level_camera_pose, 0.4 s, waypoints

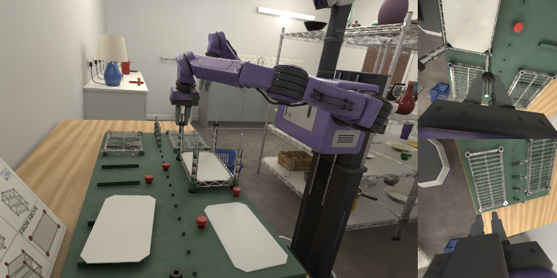R -11 144 1163, -20 98 -6, -94 -21 -28, 20. L -78 242 906, -6 98 20, -96 0 -28, 22. Base. Camera 407, 3 32 95, 100 -10 0
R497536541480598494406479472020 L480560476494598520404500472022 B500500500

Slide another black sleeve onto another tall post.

L481560476494598520404500472042
